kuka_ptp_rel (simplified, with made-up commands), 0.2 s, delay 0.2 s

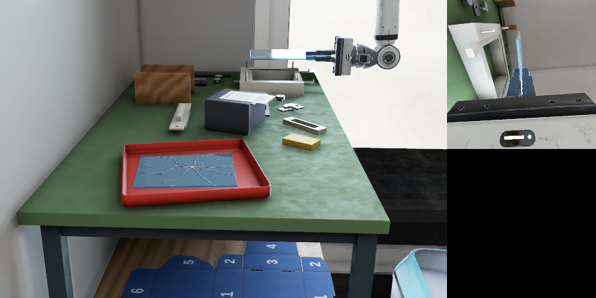R joints 26 47 137 -30 -94 88, 580 -133 104, 100 6 0, 0 0 100, 3. Torso joints 484. Base. Camera 672 1506 402, 9 -93 -34, -99 -10 0

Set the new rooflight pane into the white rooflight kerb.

PTP_REL {A1 0.04, A2 0.50, A3 -0.18, A4 -0.07, A5 -0.23, A6 0.06}
GRIP(0.2)
